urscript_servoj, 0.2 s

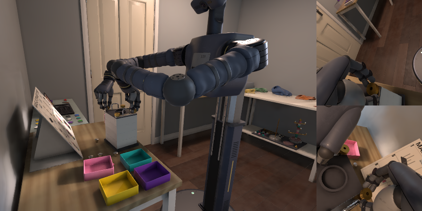R joints 71 61 -79 109 81 -50 -2, 520 -198 193, 0 0 -100, 65 76 1, 21, tips 15 29 124, 24 65 125, 7 65 124, -10 41 56, -22 42 51. L joints 70 8 -77 86 100 -78 -58, 405 -107 193, 0 0 -100, 65 76 0, 21, tips 15 -28 124, 23 -65 125, 6 -64 124, -10 -41 57, -22 -40 52. Torso joints 758. Base. Camera 649 680 437, -41 -87 -26, -91 42 3
servoj([1.2413, 1.0593, -1.3810, 1.9054, 1.4080, -0.8787, -0.0364]) # right
rq_move(199) # right
set_thumb([0.015, 0.029, 0.124]) # right
set_index([0.024, 0.065, 0.125]) # right
set_middle([0.007, 0.065, 0.124]) # right
set_ring([-0.010, 0.041, 0.056]) # right
set_little([-0.022, 0.042, 0.051]) # right
servoj([1.2221, 0.1434, -1.3366, 1.5003, 1.7511, -1.3626, -1.0118]) # left
rq_move(199) # left
set_thumb([0.015, -0.028, 0.124]) # left
set_index([0.023, -0.065, 0.125]) # left
set_middle([0.006, -0.064, 0.124]) # left
set_ring([-0.010, -0.041, 0.057]) # left
set_little([-0.022, -0.040, 0.052]) # left
set_torso([0.758])
set_base([0.000, 0.000, 0.0000])

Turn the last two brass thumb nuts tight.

servoj([1.2365, 1.0066, -1.3448, 1.7617, 1.7161, -0.9796, -0.5603]) # right
rq_move(194) # right
set_thumb([0.015, 0.028, 0.124]) # right
set_index([0.023, 0.066, 0.125]) # right
set_middle([0.007, 0.066, 0.124]) # right
servoj([1.2045, 0.2333, -1.3471, 1.6660, 1.5868, -1.1928, -0.6202]) # left
rq_move(195) # left
set_index([0.023, -0.066, 0.125]) # left
set_middle([0.006, -0.066, 0.124]) # left
set_little([-0.022, -0.040, 0.053]) # left
set_base([0.000, 0.000, -0.0004])
